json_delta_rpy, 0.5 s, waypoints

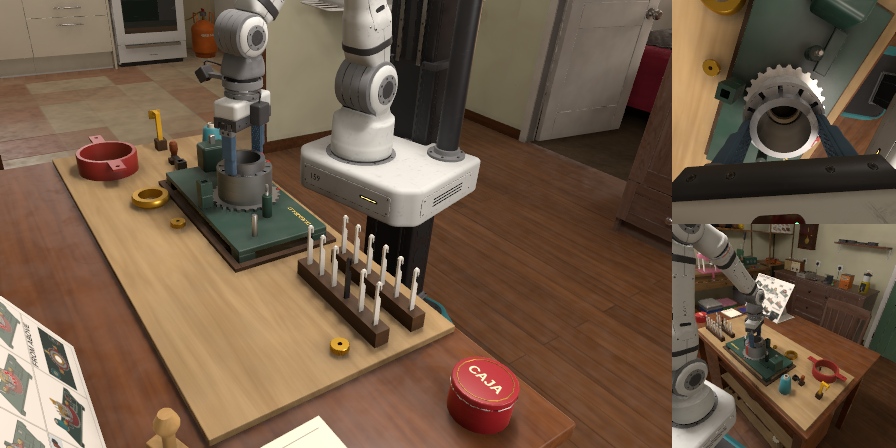R 420 5 118, 1 0 -100, -97 -26 -1, 76. Camera 1035 734 527, -67 -55 -49, -65 75 5

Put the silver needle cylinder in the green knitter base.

{"arm": {"position": {"x": 0.1, "y": -0.2, "z": -1.2}, "grip": 0.83}}
